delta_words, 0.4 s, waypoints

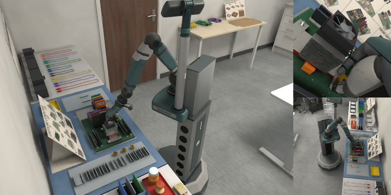R -227 1010 1164, 0 100 0, -92 0 -40, 7, tips 15 31 124, 15 64 126, 6 44 74. Base. Camera 1064, 0 57 82, 100 1 0

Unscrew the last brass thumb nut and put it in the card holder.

R left 21 down 1 away 18 cw 3 close 1t500500500i500498499m500500500 B500500500
